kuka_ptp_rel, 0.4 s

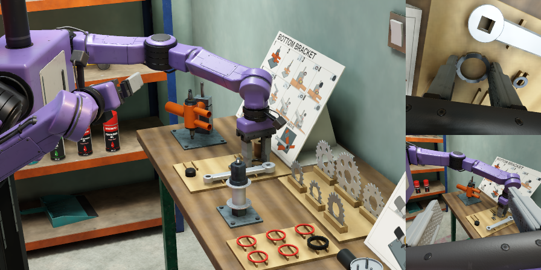R joints 145 111 62 116 9 -91 132, 363 -306 1215, 16 99 -7, 95 -13 29, 94. L joints 88 8 83 48 63 100 -47, 635 66 882, 0 0 -100, -83 -56 0, 46. Torso joints 727. Camera 697 -1582 1645, -11 92 -38, 99 11 -4

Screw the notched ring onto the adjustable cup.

L: PTP_REL {A1 0.41, A2 0.27, A3 0.04, A4 0.42, A5 0.08, A6 0.45, A7 0.44}
L: GRIP(35.8)
